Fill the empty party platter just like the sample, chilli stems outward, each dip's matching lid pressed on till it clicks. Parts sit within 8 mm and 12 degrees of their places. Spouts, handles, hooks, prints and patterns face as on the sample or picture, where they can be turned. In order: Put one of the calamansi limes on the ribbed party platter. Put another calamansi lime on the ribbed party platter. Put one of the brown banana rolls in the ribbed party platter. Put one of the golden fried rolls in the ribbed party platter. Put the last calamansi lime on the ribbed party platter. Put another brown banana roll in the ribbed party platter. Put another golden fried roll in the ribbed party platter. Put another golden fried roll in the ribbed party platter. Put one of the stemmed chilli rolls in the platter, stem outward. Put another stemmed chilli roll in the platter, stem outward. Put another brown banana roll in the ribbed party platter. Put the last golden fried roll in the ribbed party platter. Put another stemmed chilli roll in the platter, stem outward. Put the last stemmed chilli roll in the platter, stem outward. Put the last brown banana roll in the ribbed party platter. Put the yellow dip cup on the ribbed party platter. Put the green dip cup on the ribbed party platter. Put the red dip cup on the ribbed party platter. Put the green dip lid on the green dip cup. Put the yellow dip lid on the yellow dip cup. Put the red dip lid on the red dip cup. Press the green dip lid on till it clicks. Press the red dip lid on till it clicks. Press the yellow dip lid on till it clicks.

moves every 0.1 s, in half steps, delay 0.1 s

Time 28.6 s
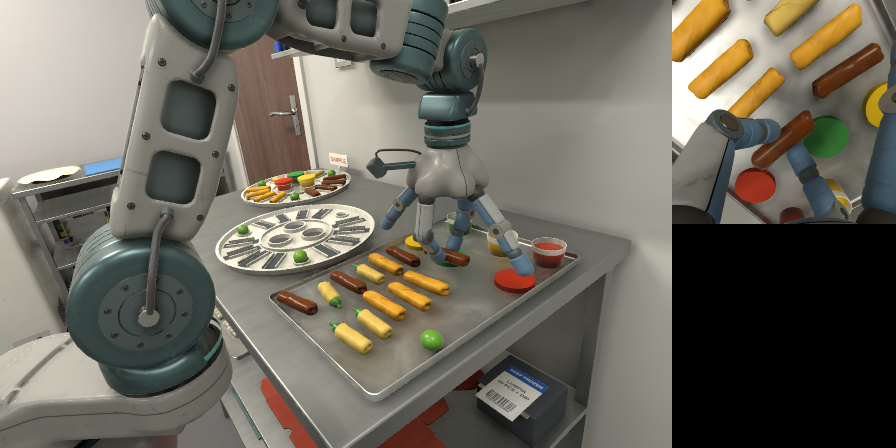C521 R532567382497600504575500566017t500482657i617500644m500518658r383500644e476482342

R425490579498480499500
R425498579498482499500e472496527
R425500579498482499500
R425500579498482499500
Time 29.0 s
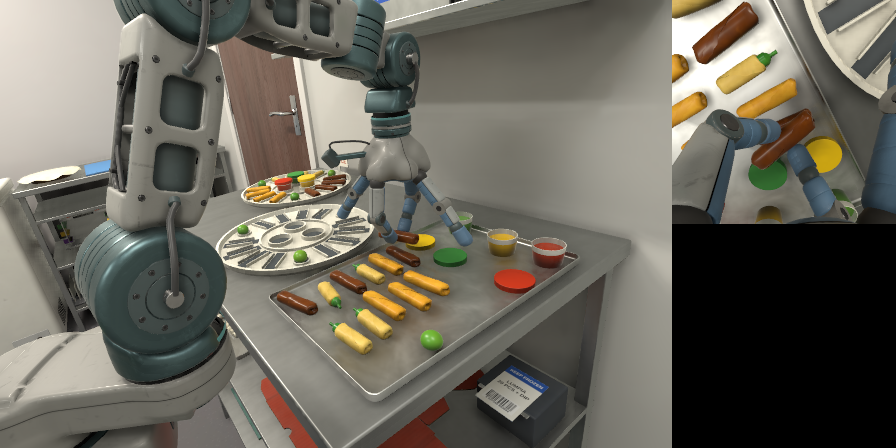C521 R514565401498600502564500577017t500482657i617500644m500518658r383500644e468479350

R424500581498482499500t500502500i499500501m500496498
R425506579498480499500
R431512574499482497500
R449522555499488497500
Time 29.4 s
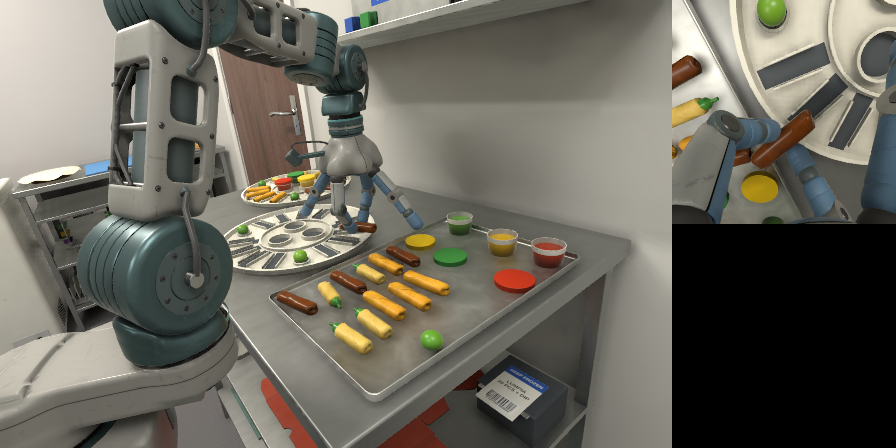C521 R499566418500600500553500585017t500482658i617500644m500518658r383500644e462479359

R468526534500492500500
R485518514
hold
R500500500
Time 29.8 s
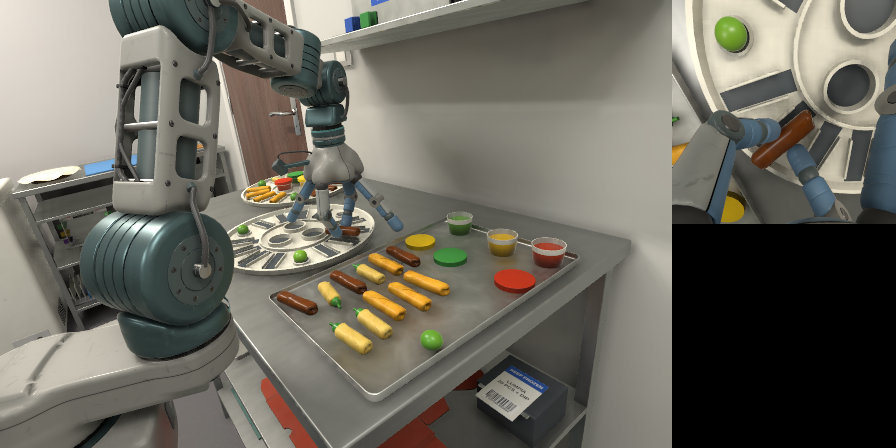C521 R494570422500600500550500587016t500482658i617500645m500518658r383500644e462480363

hold
hold
hold
R499508502500502500500
R499516502500504500500
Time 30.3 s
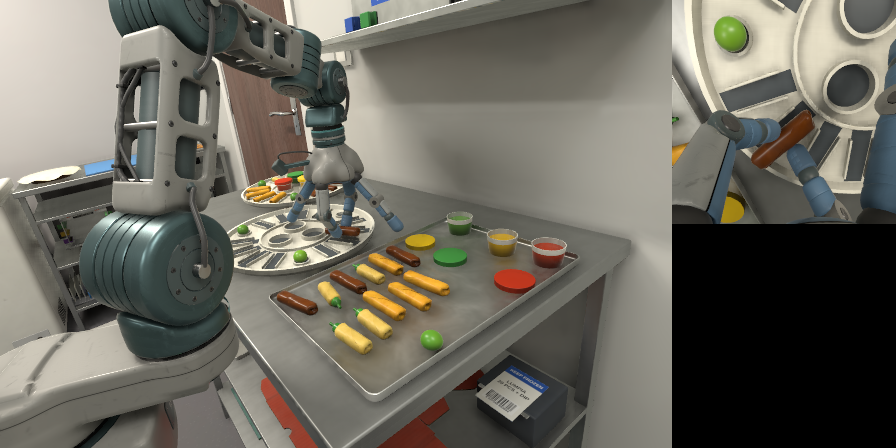C521 R494570422500600500550500587016t500482658i617500645m500518658r383500644e462480363

R497516501
R500512500
R500506500
hold
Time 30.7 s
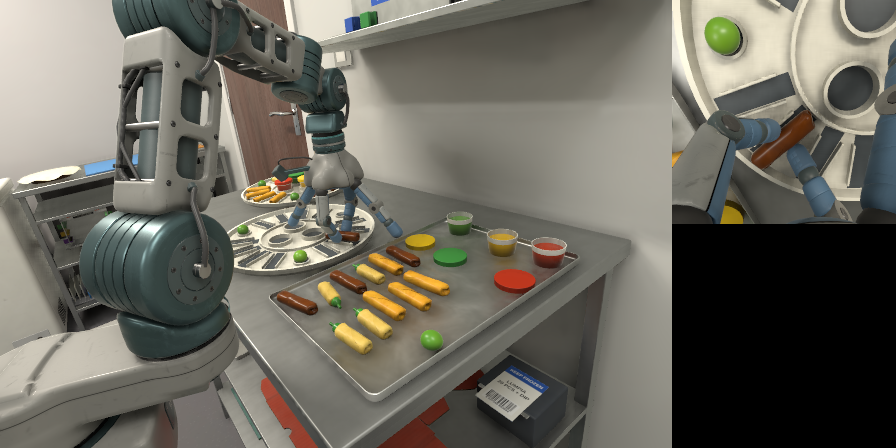C521 R494573422500600500552500586016t500482658i617500645m500518658r383500644e462480364

hold
R500502500t500502499m500498499
Rt500501500m500499500
Rt500499500m500501500
R500498500t500496500m500503500
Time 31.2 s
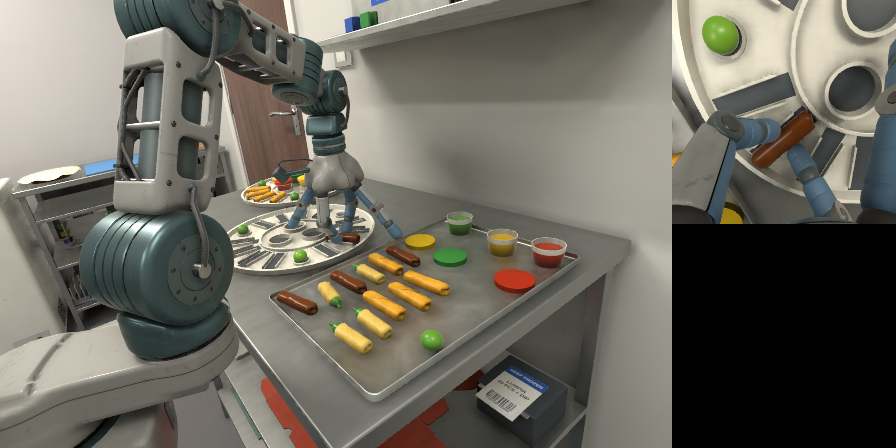C521 R494573422500600500552500586017t500482658i617500645m500518658r383500644e462480364

R502482497500502500500t500495500m500504500
R508466488
R523460462500508500500i504500497r496500497
R539466435500514500500i506500495r495500495
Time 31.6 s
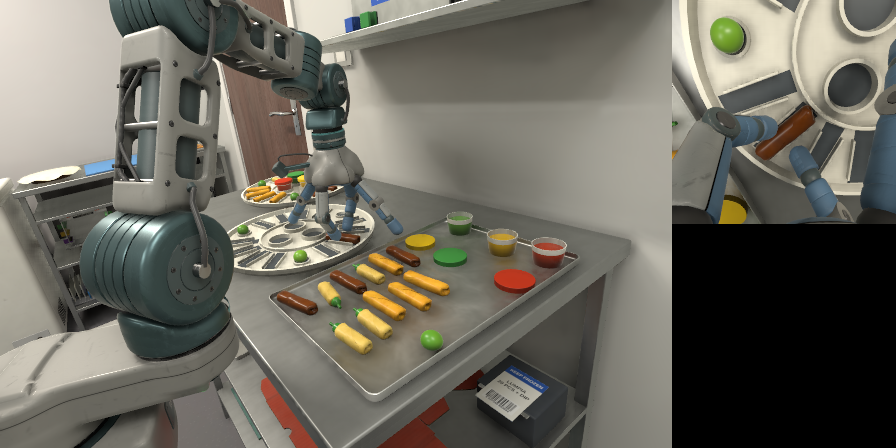C521 R495568421500600500553500585025t500477658i617500645m500522658r383500644e462479360

R550478418500516500500i506500495r494500495
R554490413500516500500t500501500i504500496
R555498412498518499500
R555500412498518499500
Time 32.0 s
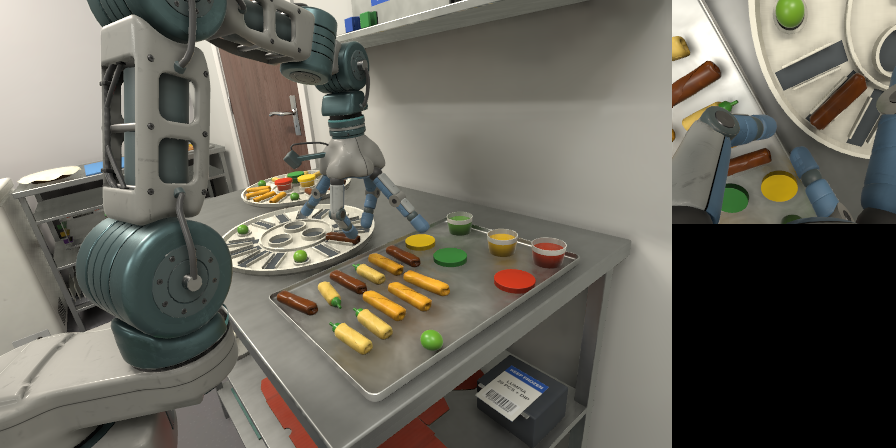C521 R504565406500600501561499579026t500477658i622500640m500522658r378500640e462477351

R553500410500518500500i501500499r499500499
R555502412500518500500
R554506413500518500500e517504461
R549514420498516499500e519504465
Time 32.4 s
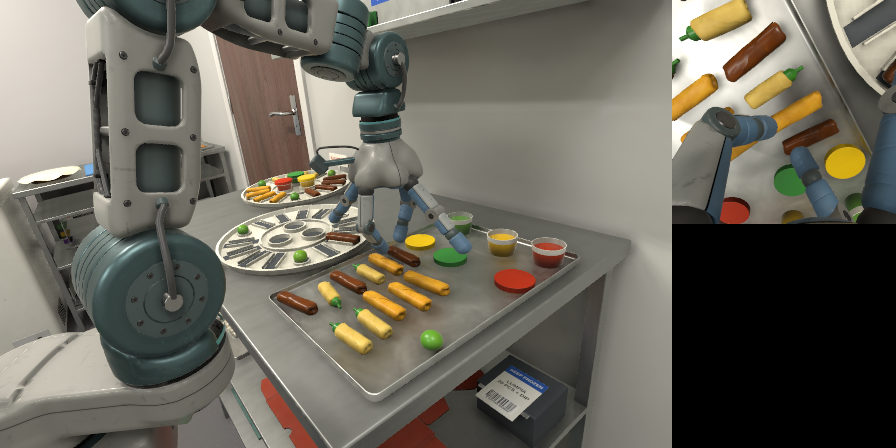C521 R517565385500600501572499569025t500478658i624500639m500522658r377500639e465477340

R535522441498512499500
R521526466
R509518487500504500500
R503506495500502500500
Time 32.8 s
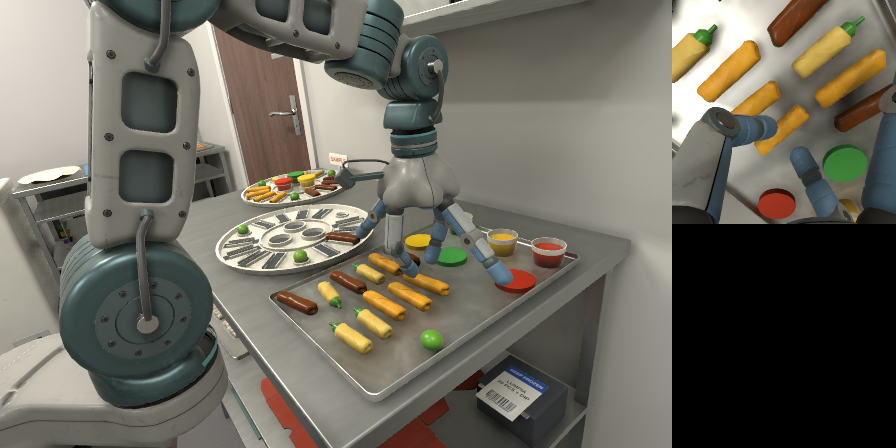C521 R524569374500600500577500564025t500478658i624500639m500522658r376500639e468478337

hold
hold
R502510501502500501500
R502520501503502502500
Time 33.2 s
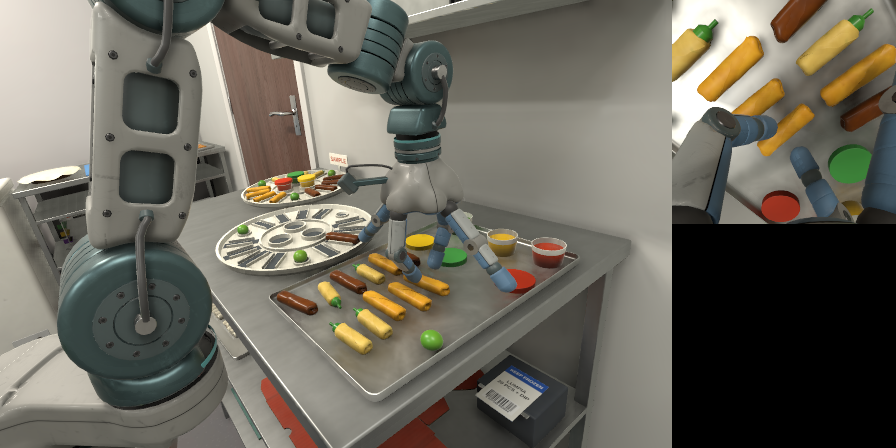C521 R524570374500600500577500563025t500478658i624500639m500522658r376500639e468478337

R502522501
R502516501502500501500
hold
R503504499
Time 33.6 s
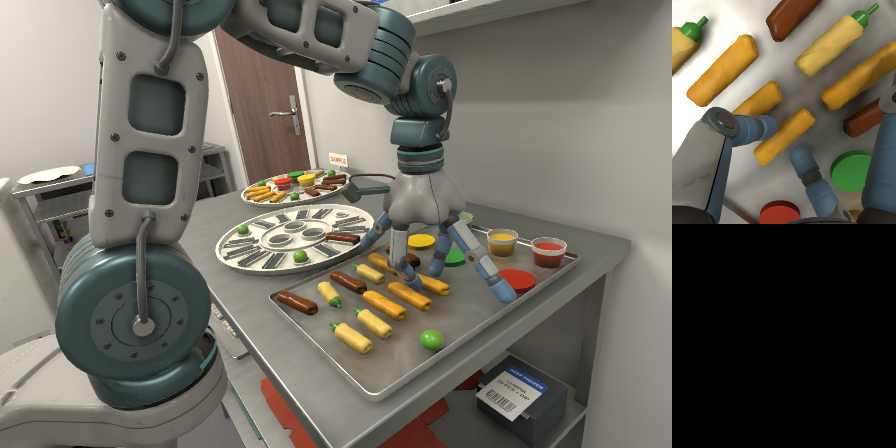C521 R525574374499600502578500563025t500478658i624500639m500522658r376500639e470479337

R505502503
R507500504
R505500503
R503500502
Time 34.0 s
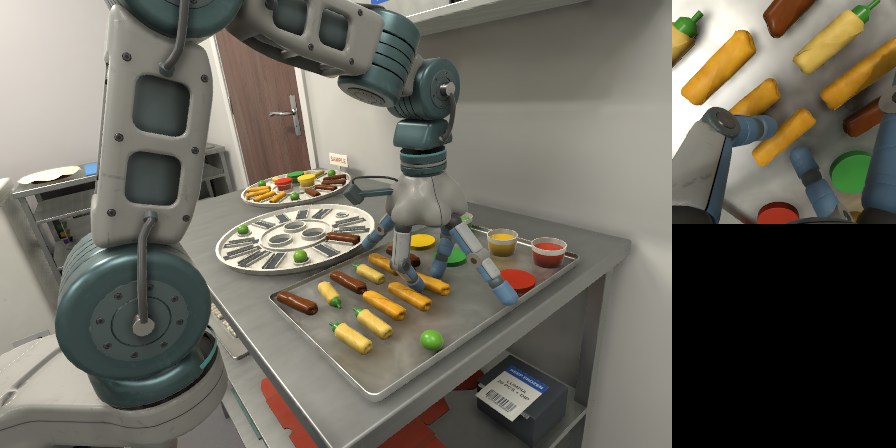C521 R525574374499600502578500563025t500478658i624500639m500522658r376500639e471479338

R499502502
R496504499
R495502497
hold
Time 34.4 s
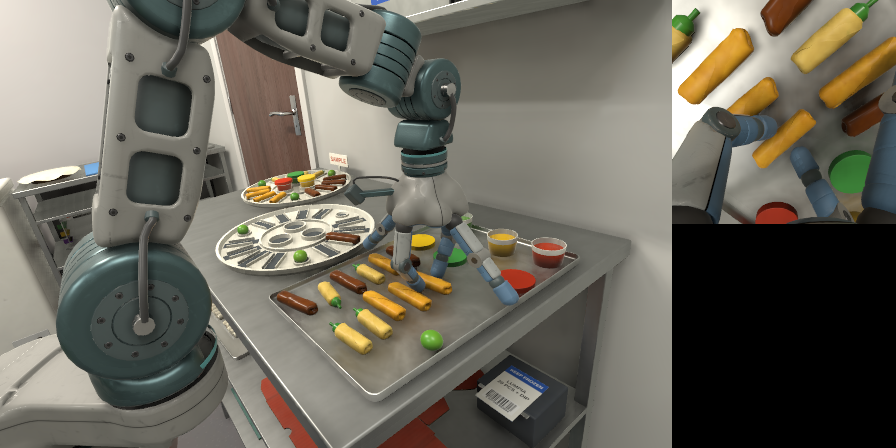C521 R525574374499600502578500563025t500478658i624500639m500522658r376500639e471479338

hold
hold
Rt500506499m500494499
R503500499
Rt500506500m500494500
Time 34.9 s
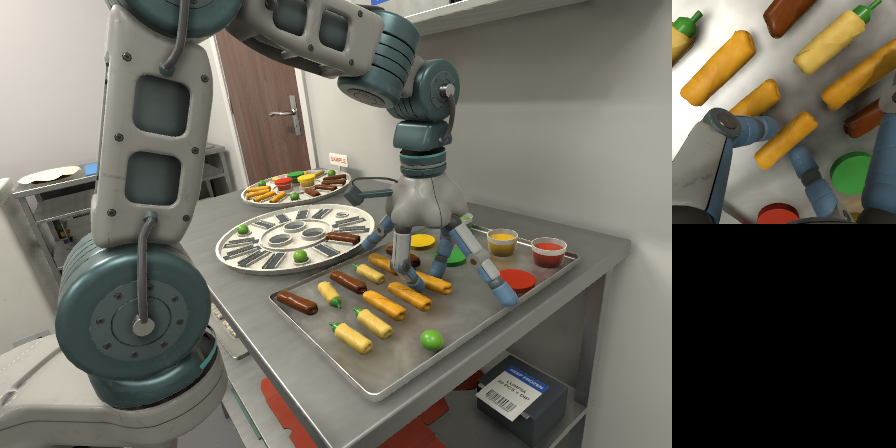C521 R525574374499600502578500563020t500481658i624500639m500520658r376500639e471479338

R501500498t500501499m500499499
Rt500501499i499500501m500497498r501500501
Ri498500502r502500502
Rt500503499i497500502m500495498r503500502
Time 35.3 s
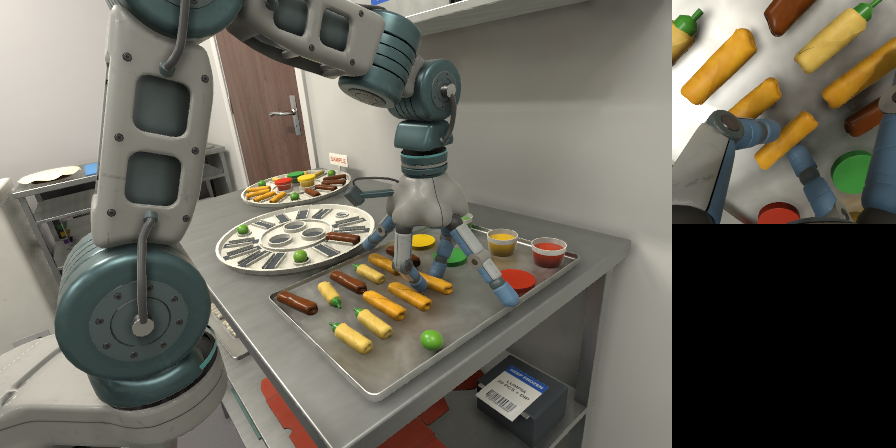C521 R526575374499600502578500563017t500482657i623500639m500518657r377500639e471479337

Ri497500502m500496499r502500502
Ri498500502r502500502
Ri496500503r504500503
R500498500r502500502
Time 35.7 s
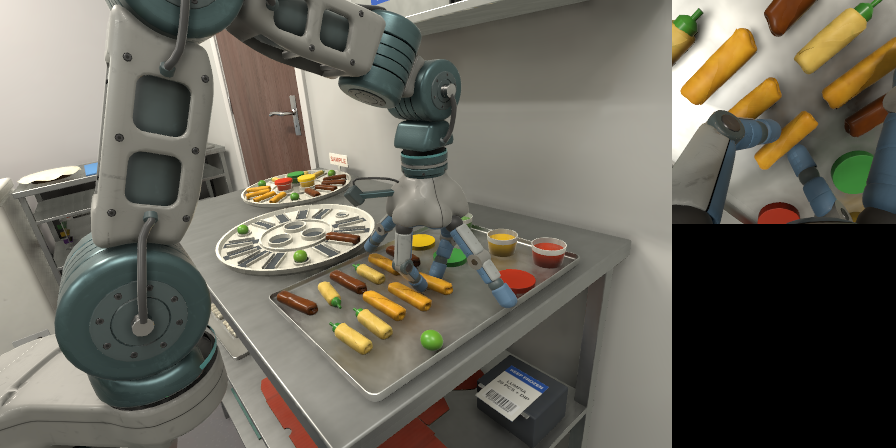C521 R525574374499600502578500563016t500483657i620500642m500518658r380500642e471479337

R499492502
R496474502500498500500r502500501
R487460508500494500500r500500499
R455458527500478500500
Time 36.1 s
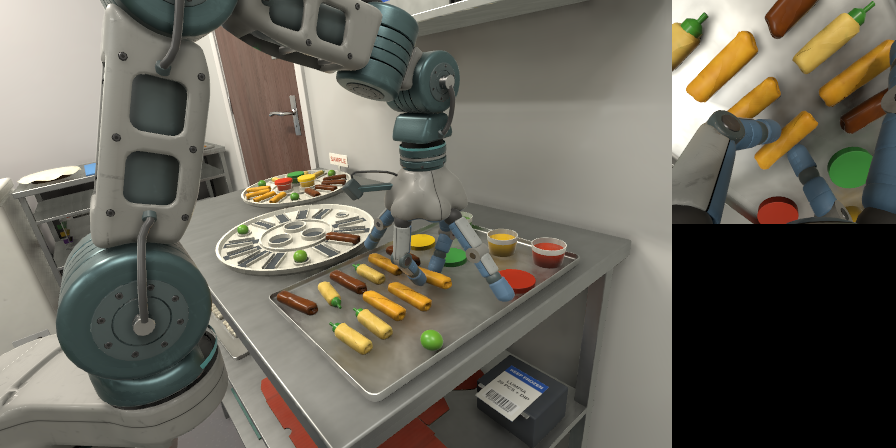C521 R525571374499600502577500564016t500483657i617500644m500518658r382500644e470479337

R420464550499462502500r501500501
R398478562499452502500
R394490564500450500500
R393498565500450500500
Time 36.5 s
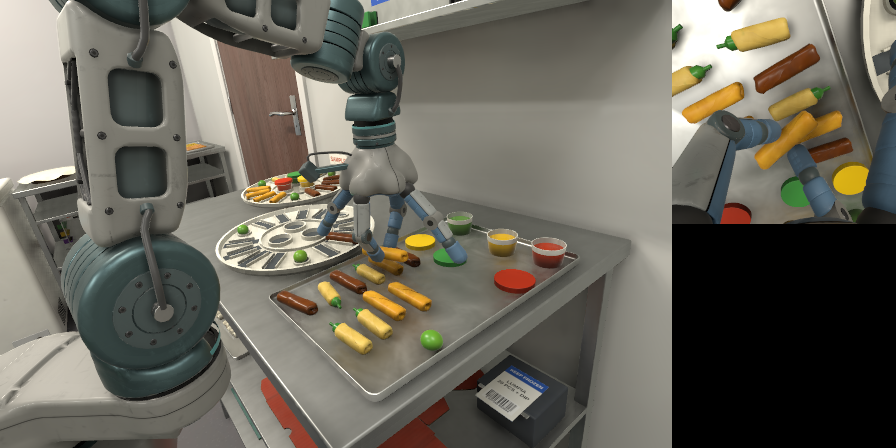C521 R505565386499600501553500585016t500483657i617500644m500518658r383500644e459475337

R392500567498448499500
R390500566498448499500
R390500566499448502500
R393500565499450502500
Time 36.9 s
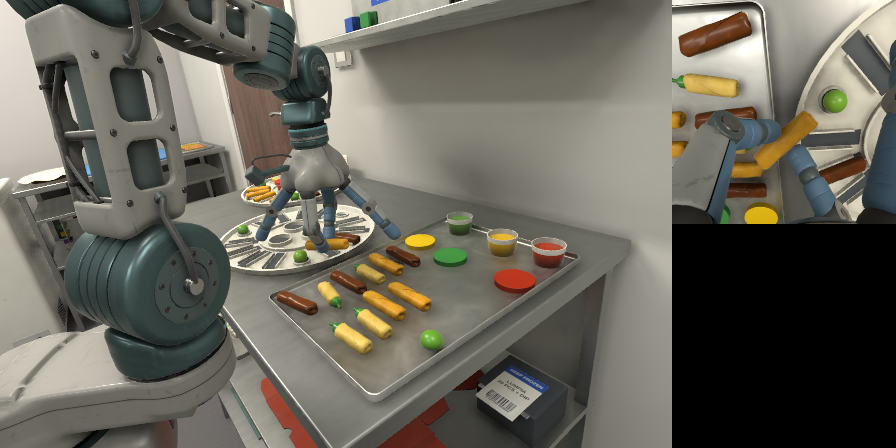C521 R485564399500600500522500598016t500483657i617500644m500518658r384500645e454474338

R393502565500450500500
R390500566502448501500
R393500565502448501500
R396506565500450500500
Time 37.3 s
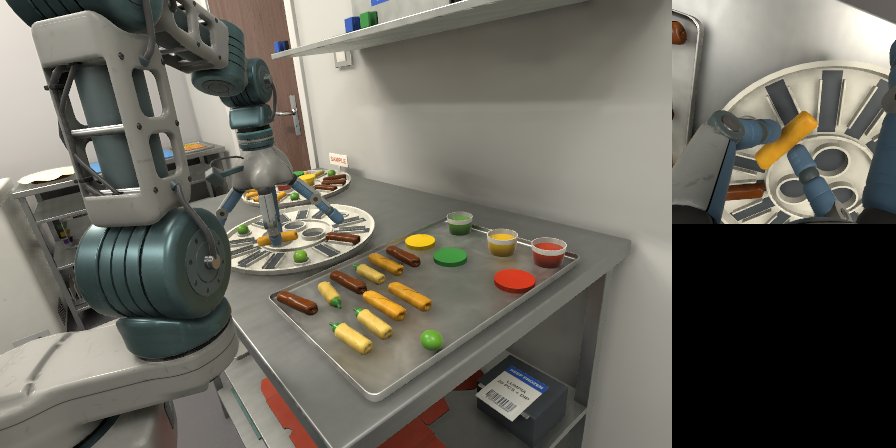C521 R462565413500600500484500599016t500483657i617500644m500518658r384500645e450474345

R402512559500454500500
R428522543500466500500
R459526525502480501500
R483518510502492501500
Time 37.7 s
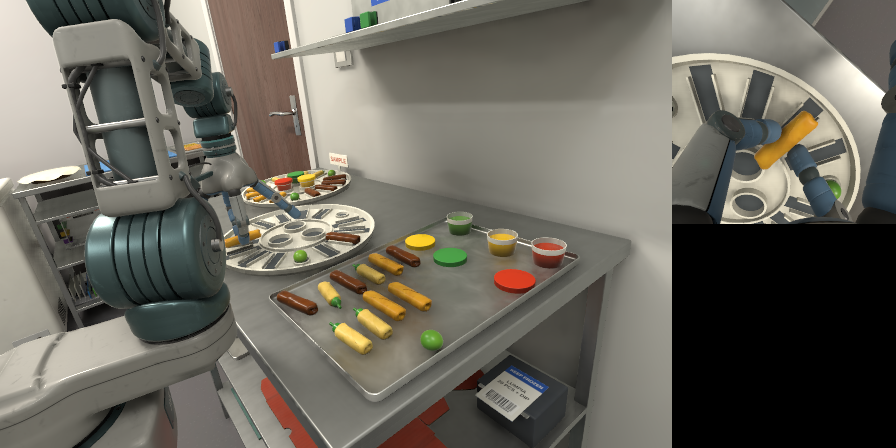C521 R444568424501600499456501590016t500483657i617500644m500518658r384500645e447475356

hold
R500500500
hold
R500502500
R499508497500502500500
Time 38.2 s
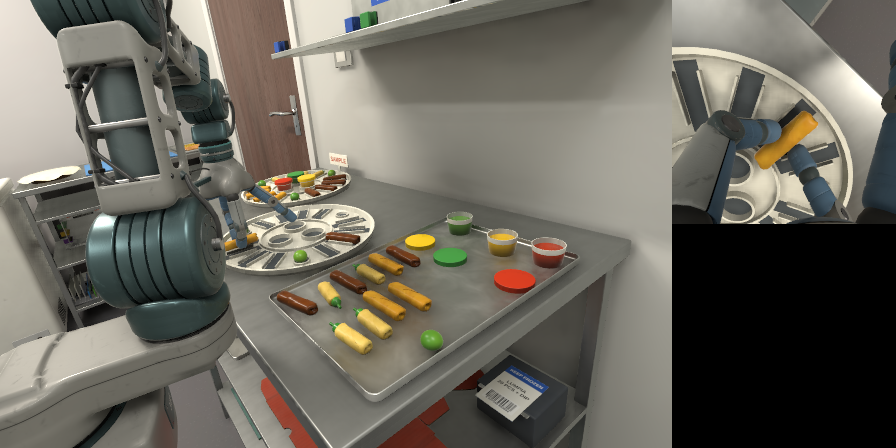C521 R443570424500600500454500589016t500483657i617500644m500518658r384500645e446475358

R499514497500504500500
R501514498
R501512498
R500506500
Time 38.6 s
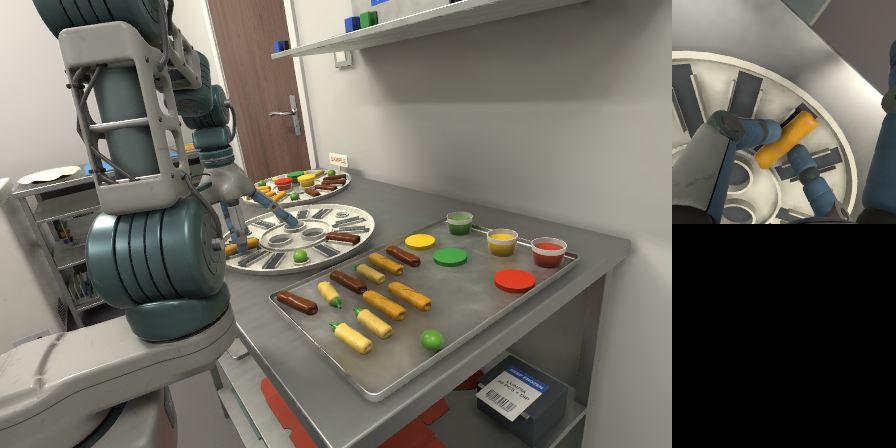C521 R443573424500600500456500590016t500483657i617500644m500518658r384500645e446475359

hold
hold
hold
R500502500t500501500m500498499
Rt500499500m500499500
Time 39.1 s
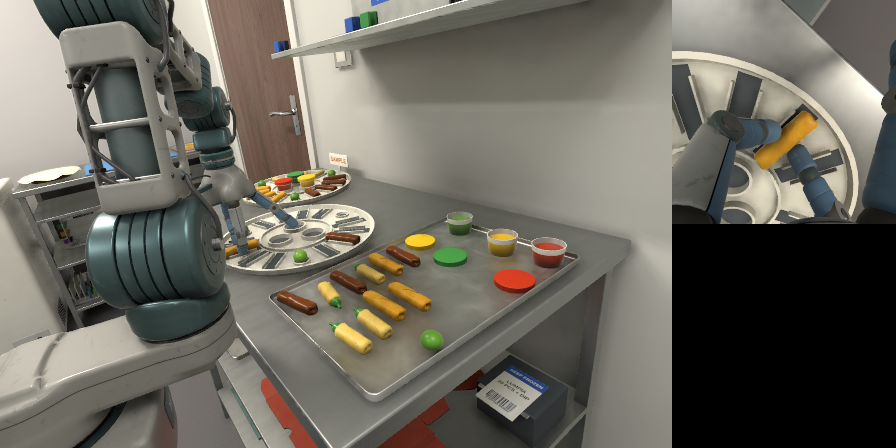C521 R443573424500600500456500590016t500483657i617500644m500518658r384500645e446475360

Rt500498500m500502500
R501498498t500496500m500505500
R506480494500502500500t500493500i502500499m500507500r498500498
R515462486500508500500i505500497r495500496
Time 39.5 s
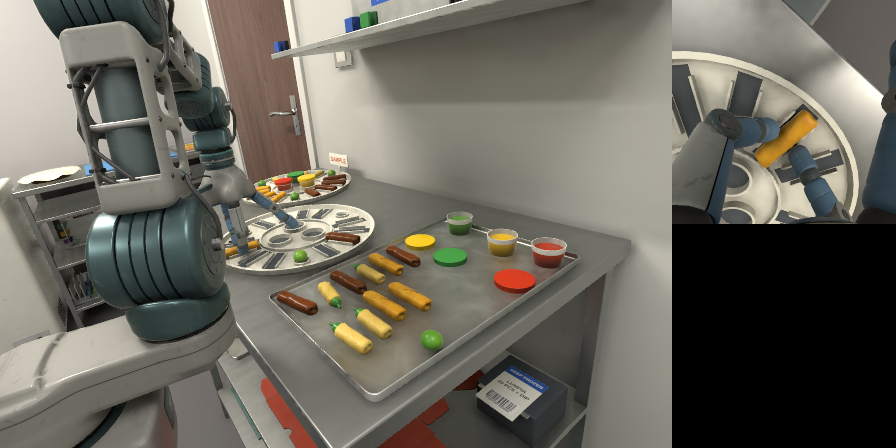C521 R443572424500600500456500590024t500479658i617500644m500522658r383500644e446475358

R538458458500522500500t500497500i505500496r494500495
R564468430500534500500t500499500i504500496m500501500r495500496
R579482411500542500500i503500497r497500497
R585492406499546502500
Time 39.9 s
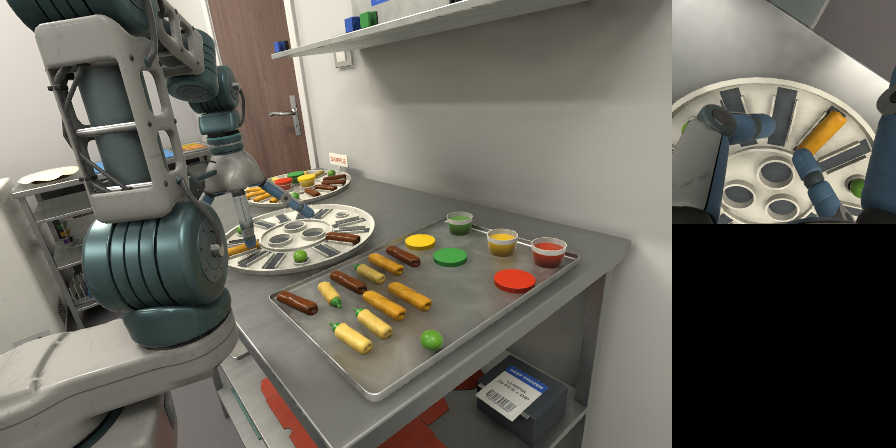C521 R455565411500600501477499597031t500475658i623500640m500525658r377500639e448474343

R585498406499548502500
R587500407498548499500r499500499e503502427
R585500406498546499500e499502437
R587500404498546499500
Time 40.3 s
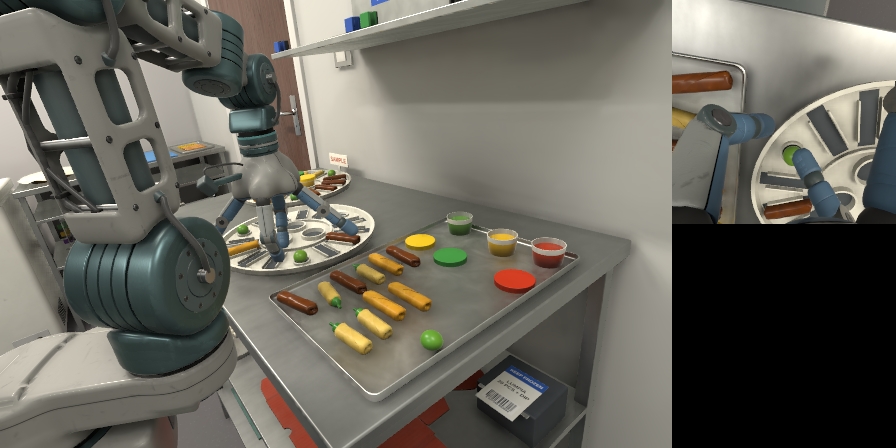C521 R473565391500600500512500599031t500475658i624500638m500525658r376500639e449474327

R585500406500548500500
R585500406500548500500
R587500407498546499500
R587500407498546499500
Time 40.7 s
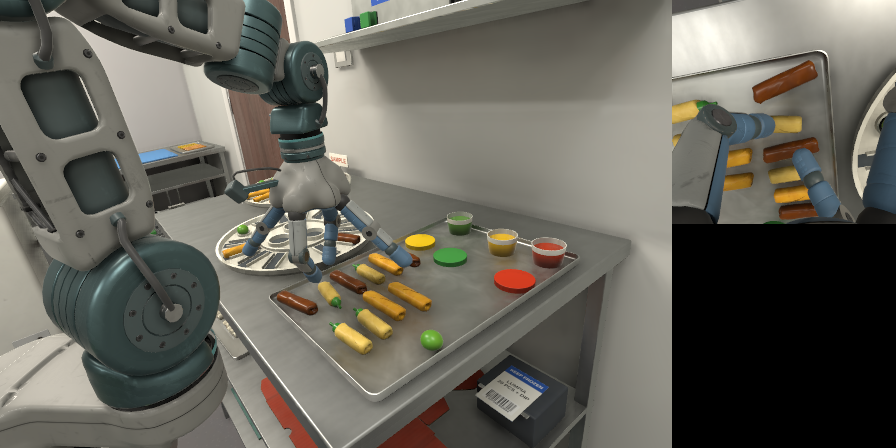C521 R492565370500600501545500589031t500475658i624500638m500525658r376500638e447474320

R587500407498546499500
R585500406498546499500
R583504409498546499500
R579508416498544499500
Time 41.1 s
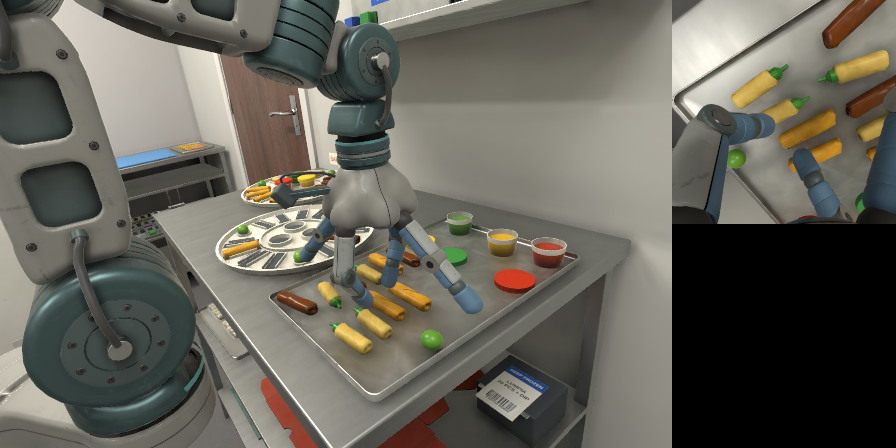C521 R510565350499600500572500569031t500475658i624500638m500525658r376500638e451474318

R560514437499532497500
R537520460499520497500
R517514482
R506506494498502499500
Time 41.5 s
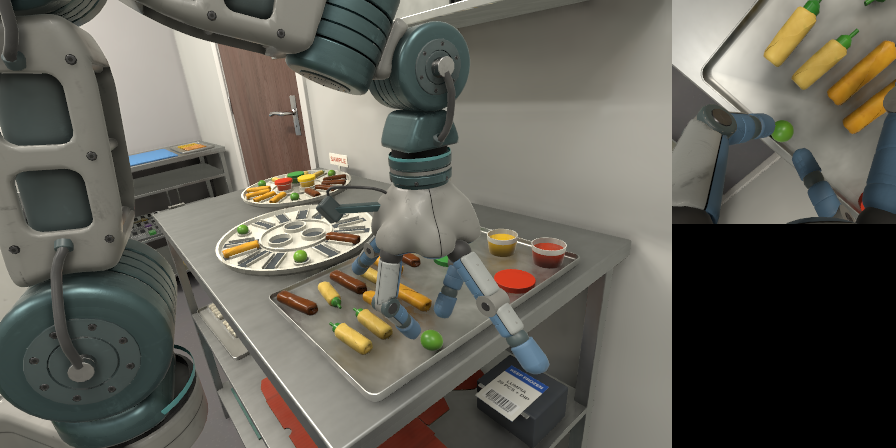C521 R519568340500600500583500555031t500475658i624500638m500525658r376500638e456475318

hold
hold
R499500502500500500500
hold
R499504502
